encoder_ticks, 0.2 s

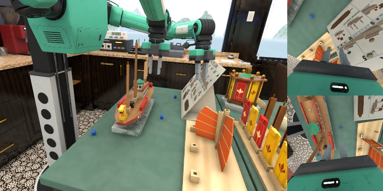R joints 105 24 -113 117 95 -69 -2, 462 -46 1040, 0 0 -100, 100 3 0, 26. L joints 77 20 -80 83 -105 85 12, 665 29 1018, 11 -12 -99, 76 65 1, 30. Torso joints 732. Base. Camera 586 -742 1200, -22 91 -36, 97 25 4
3240,2317,765,3377,3125,1263,2028,26,2924,2275,1134,2990,850,3010,2189,30,732,0,0,2048

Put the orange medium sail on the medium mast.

3226,2400,740,3372,3099,1263,1947,26,2926,2185,1130,2907,802,2984,2311,30,732,0,0,2048
